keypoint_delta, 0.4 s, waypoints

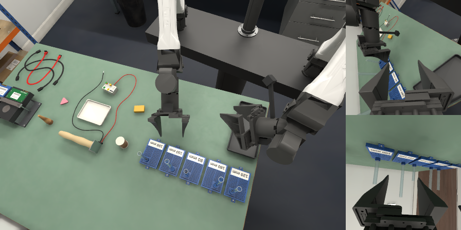R -69 646 227, -5 52 -85, 100 -1 -6, 75. L 124 571 268, -72 60 35, 68 49 54, 75. Camera 731, -9 90 42, 99 10 0

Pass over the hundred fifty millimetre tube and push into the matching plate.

done
